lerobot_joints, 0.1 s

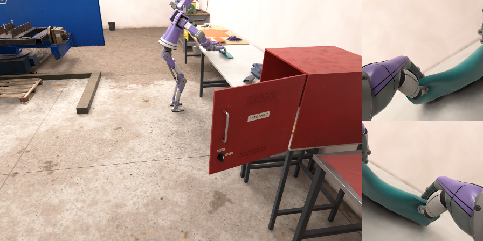R joints 82 62 -106 101 -44 -50 132, 566 -279 868, 65 5 -76, 76 -2 65, 4, tips 16 43 122, 21 62 126, 4 61 124, -13 58 122. L joints 72 11 -91 84 -30 -71 101, 577 -82 870, 65 -9 -75, -76 3 -65, 4, tips 17 -40 122, 21 -59 125, 4 -60 125, -13 -56 122. Torso joints 460. Base. Camera -536 -3393 1742, 15 86 -50, 98 -17 0
{"right_j1.pos": 82.0, "right_j2.pos": 62.0, "right_j3.pos": -105.7, "right_j4.pos": 100.7, "right_j5.pos": -44.2, "right_j6.pos": -49.8, "right_j7.pos": 132.5, "right_grip.pos": 4, "right_thumb_x.pos": 16.2, "right_thumb_y.pos": 42.9, "right_thumb_z.pos": 121.8, "right_index_x.pos": 20.6, "right_index_y.pos": 62.4, "right_index_z.pos": 125.6, "right_middle_x.pos": 3.8, "right_middle_y.pos": 61.4, "right_middle_z.pos": 124.4, "right_ring_x.pos": -12.8, "right_ring_y.pos": 57.9, "right_ring_z.pos": 122.1, "left_j1.pos": 72.4, "left_j2.pos": 10.8, "left_j3.pos": -91.3, "left_j4.pos": 84.3, "left_j5.pos": -30.1, "left_j6.pos": -70.9, "left_j7.pos": 101.4, "left_grip.pos": 5, "left_thumb_x.pos": 16.8, "left_thumb_y.pos": -40.2, "left_thumb_z.pos": 122.1, "left_index_x.pos": 21.2, "left_index_y.pos": -59.4, "left_index_z.pos": 125.2, "left_middle_x.pos": 4.4, "left_middle_y.pos": -59.7, "left_middle_z.pos": 124.8, "left_ring_x.pos": -12.9, "left_ring_y.pos": -55.9, "left_ring_z.pos": 121.7, "t1.pos": 459.8, "forward.pos": 0.0, "left.pos": 0.0, "turn_left.pos": 0.0}

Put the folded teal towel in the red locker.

{"right_j1.pos": 83.8, "right_j2.pos": 63.8, "right_j3.pos": -107.2, "right_j4.pos": 104.0, "right_j5.pos": -46.6, "right_j6.pos": -53.1, "right_j7.pos": 133.1, "right_grip.pos": 0, "right_thumb_x.pos": 17.6, "right_thumb_y.pos": 55.3, "right_thumb_z.pos": 116.8, "right_index_x.pos": 20.1, "right_index_y.pos": 49.6, "right_index_z.pos": 121.3, "right_middle_x.pos": 4.0, "right_middle_y.pos": 57.1, "right_middle_z.pos": 122.5, "right_ring_x.pos": -12.8, "right_ring_y.pos": 56.9, "right_ring_z.pos": 122.1, "left_j1.pos": 73.4, "left_j2.pos": 11.6, "left_j3.pos": -92.3, "left_j4.pos": 87.8, "left_j5.pos": -32.5, "left_j6.pos": -74.1, "left_j7.pos": 101.5, "left_grip.pos": 0, "left_thumb_x.pos": 17.4, "left_thumb_y.pos": -54.1, "left_thumb_z.pos": 116.4, "left_index_x.pos": 20.4, "left_index_y.pos": -47.4, "left_index_z.pos": 121.0, "left_middle_x.pos": 4.3, "left_middle_y.pos": -55.4, "left_middle_z.pos": 122.3, "left_ring_x.pos": -12.8, "left_ring_y.pos": -55.6, "left_ring_z.pos": 121.5, "t1.pos": 459.7, "forward.pos": -0.1, "left.pos": 0.0, "turn_left.pos": 0.0}
